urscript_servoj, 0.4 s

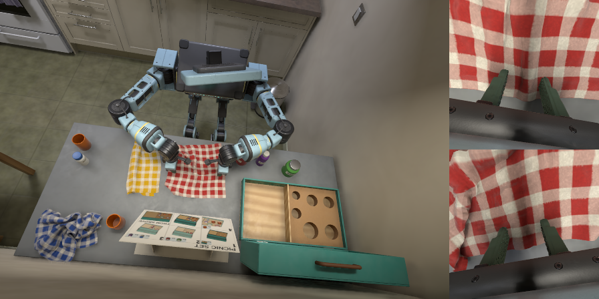R joints 130 32 -86 92 -86 92 -30, 569 -137 14, 0 7 -100, 100 1 0, 49. L joints 134 27 -92 92 -83 87 -25, 562 99 14, 0 -7 -100, -100 -1 0, 49. Torso joints 226. Base. Camera 973 3 1111, -44 10 -90, -6 99 13
servoj([2.2643, 0.5560, -1.5052, 1.6109, -1.5026, 1.5979, -0.5167]) # right
rq_move(141) # right
servoj([2.3372, 0.4793, -1.6057, 1.6053, -1.4439, 1.5156, -0.4336]) # left
rq_move(141) # left
set_torso([0.226])
set_base([0.000, 0.000, 0.0000])

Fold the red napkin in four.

servoj([2.2614, 0.5545, -1.5064, 1.6065, -1.5005, 1.5980, -0.5198]) # right
servoj([2.3318, 0.4795, -1.6093, 1.6053, -1.4481, 1.5103, -0.4346]) # left
rq_move(142) # left
set_base([0.000, 0.000, 0.0003])
